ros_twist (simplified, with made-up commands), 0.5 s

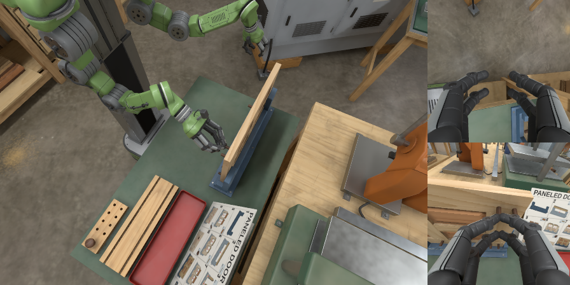R 592 -208 280, 87 -7 -49, 2 -98 17, 0, tips 18 -4 146, 18 8 146, -18 6 147, -18 -5 147. L 495 391 170, 26 25 -93, 97 -7 25, 35, tips 19 25 146, 18 -26 147, -18 -26 147, -18 25 147. Base. Camera 712 -497 972, -19 38 -91, 88 47 1

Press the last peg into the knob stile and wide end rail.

right_twist: {linear: {x: -0.020, y: -0.006, z: 0.003}, angular: {x: 0.00, y: 0.01, z: -0.01}}
right_gripper: {position: 0.000}
right_thumb: {thumb_x: 0.000, thumb_y: 0.000, thumb_z: 0.000}
right_index: {index_x: 0.000, index_y: 0.000, index_z: 0.000}
right_middle: {middle_x: 0.000, middle_y: 0.000, middle_z: 0.000}
right_ring: {ring_x: 0.000, ring_y: 0.000, ring_z: 0.000}
left_twist: {linear: {x: 0.002, y: 0.000, z: -0.001}, angular: {x: 0.00, y: 0.00, z: 0.00}}
left_gripper: {position: 0.035}
left_thumb: {thumb_x: 0.000, thumb_y: 0.000, thumb_z: 0.000}
left_index: {index_x: 0.000, index_y: 0.000, index_z: 0.000}
left_middle: {middle_x: 0.000, middle_y: 0.000, middle_z: 0.000}
left_ring: {ring_x: 0.000, ring_y: 0.000, ring_z: 0.000}
cmd_vel: {linear: {x: 0.000, y: 0.000}, angular: {z: 0.000}}
